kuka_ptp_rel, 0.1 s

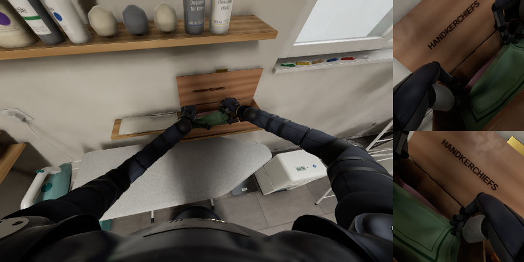R joints 54 40 -77 78 21 -13 48, 685 -152 1034, 41 23 -88, 77 42 47, 0, tips 14 36 125, 24 49 125, 6 49 126, -10 43 56, -22 42 51. L joints 30 12 -49 90 -14 -56 51, 628 19 1035, 42 -5 -91, -90 11 -42, 0, tips 15 -37 125, 25 -47 125, 7 -49 124, -10 -43 56, -22 -42 51. Torso joints 901. Base. Head 0 54. Camera 123 0 1602, 58 0 -81, 0 -100 0

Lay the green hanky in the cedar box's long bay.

R: PTP_REL {A1 -0.77, A2 -0.44, A3 1.05, A4 -0.61, A5 -0.94, A6 0.60, A7 -0.08}
R: GRIP(0.4)
L: PTP_REL {A1 0.11, A2 -0.09, A3 0.02, A4 -0.25, A5 0.04, A6 0.12, A7 -0.02}
